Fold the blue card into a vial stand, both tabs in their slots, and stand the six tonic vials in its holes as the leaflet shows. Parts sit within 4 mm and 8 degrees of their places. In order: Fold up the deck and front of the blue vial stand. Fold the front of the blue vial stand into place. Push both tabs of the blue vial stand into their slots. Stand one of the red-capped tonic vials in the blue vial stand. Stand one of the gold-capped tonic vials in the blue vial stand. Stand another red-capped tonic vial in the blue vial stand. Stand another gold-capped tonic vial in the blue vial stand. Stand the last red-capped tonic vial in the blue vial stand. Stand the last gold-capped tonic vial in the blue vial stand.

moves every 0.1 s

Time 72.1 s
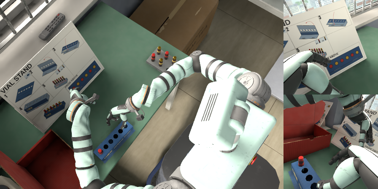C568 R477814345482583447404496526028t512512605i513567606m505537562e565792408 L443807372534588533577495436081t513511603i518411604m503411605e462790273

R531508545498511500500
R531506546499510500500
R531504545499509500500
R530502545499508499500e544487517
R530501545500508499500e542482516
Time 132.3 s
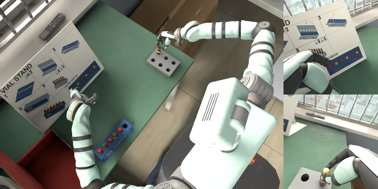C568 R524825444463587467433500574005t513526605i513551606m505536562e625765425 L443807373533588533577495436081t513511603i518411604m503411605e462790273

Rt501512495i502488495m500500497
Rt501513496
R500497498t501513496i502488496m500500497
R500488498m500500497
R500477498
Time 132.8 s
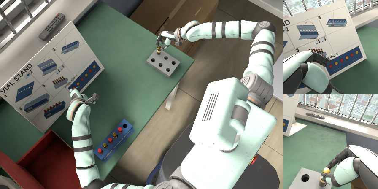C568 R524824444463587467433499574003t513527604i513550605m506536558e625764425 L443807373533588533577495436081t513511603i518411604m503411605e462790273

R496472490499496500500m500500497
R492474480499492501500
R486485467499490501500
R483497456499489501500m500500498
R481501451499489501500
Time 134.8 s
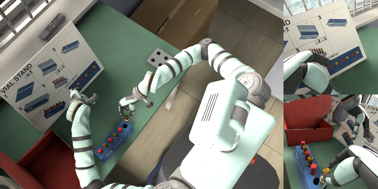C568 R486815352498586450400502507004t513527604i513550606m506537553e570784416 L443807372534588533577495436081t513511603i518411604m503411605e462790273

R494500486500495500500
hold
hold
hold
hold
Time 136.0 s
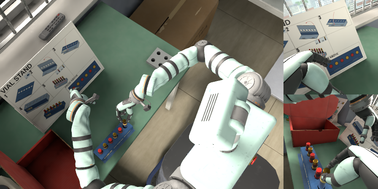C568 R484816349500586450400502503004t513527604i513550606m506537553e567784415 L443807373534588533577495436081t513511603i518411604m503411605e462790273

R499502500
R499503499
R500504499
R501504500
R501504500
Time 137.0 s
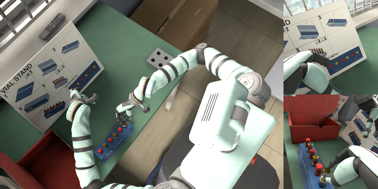C568 R483822349500586450400502502004t513527604i513550606m506537553e568787413 L443807373534588533577495436081t513511603i518411604m503411605e462790273

R501504500
R501504499
R501504499
R501504500
R501504500
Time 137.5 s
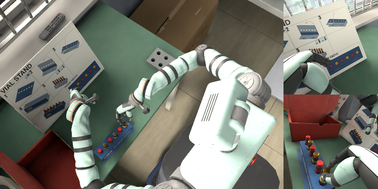C568 R483825349500586450400502502004t513527604i513550606m506537553e568788412 L443807373534588533577495436081t513511603i518411604m503411605e462790273

R501504499
R501504499
R501504500
R501502500
hold
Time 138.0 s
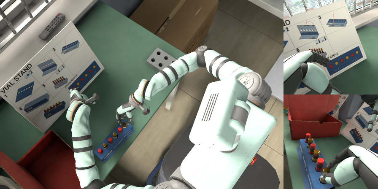C568 R484827349500586450400502502004t514527604i513550606m506537553e569790411 L443807372533588533577495436081t513511603i518411604m503411605e462790273

hold
Rt500506499i501493498
Rt499500500i500499500
Rt500499500i500501500
Rt500499500i500502500
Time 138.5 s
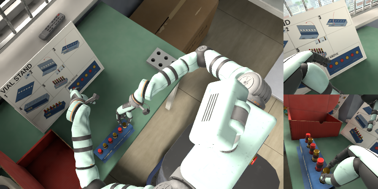C568 R484827349500586450400502503006t514525605i513551606m506537553e569790411 L443807373534588533577495436081t513511603i518411604m503411605e462790273

R501499500t500498500i500502500
R501496500t500498500i500503500
R501487500t500492500i500509500m500500502
R502476501t500487500i500514500m500499506
R506468507t499486500i499514500m500500505
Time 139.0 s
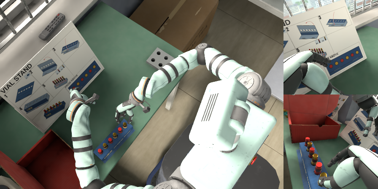C568 R484820350500586450400502503021t514516605i513563606m506537557e568787413 L443807372534588533577495436081t513511603i518411604m503411605e462790273

R509464513t499491500m500500505
R510469514m500500504
R509476512
R505487506
R502495502m500500501
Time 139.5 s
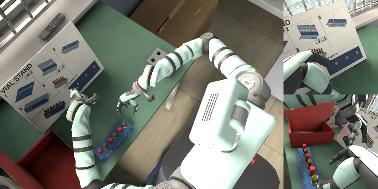C568 R487808356500586450400502503031t513509605i512569606m506537562e571778420 L443807373534588533577495436081t513511603i518411604m503411605e462790273

hold
hold
hold
hold
hold
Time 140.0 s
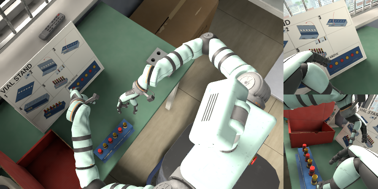C568 R487808356500586450400502503031t512509605i512569606m506537562e571778420 L443807373534588533577495436081t513511603i518411604m503411605e462790273

hold
hold
hold
hold
hold
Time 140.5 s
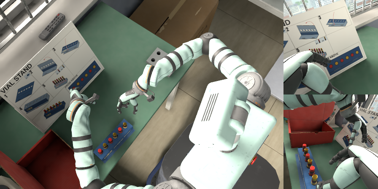C568 R487808356500586450400502503031t512509605i512569606m506537562e571778420 L443807373534588533577495436081t513511603i518411604m503411605e462790273

done
